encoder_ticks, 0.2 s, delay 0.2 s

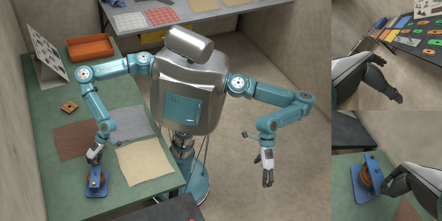R joints 87 61 -114 113 33 -68 104, 471 -344 115, 1 0 -100, 86 -52 0, 1, tips 11 35 125, 18 57 126, 6 45 69. L joints 64 91 -48 129 64 -83 66, 400 430 332, 0 0 -100, -88 -47 0, 96, tips 15 12 123, 21 -106 124, 4 -106 125. Torso joints 391. Base. Camera 1245 240 1512, -65 -19 -73, -32 95 3
3036,2745,756,3329,2427,1279,3234,1,11,35,125,18,57,126,6,45,69,2778,3086,1500,3512,2780,1100,2794,96,15,12,123,21,-106,124,4,-106,125,391,0,0,2048

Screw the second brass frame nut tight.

3035,2745,756,3329,2428,1279,3234,7,15,30,125,15,62,126,6,45,68,2779,3086,1500,3512,2780,1100,2794,96,15,12,123,21,-106,124,4,-106,125,391,0,0,2048
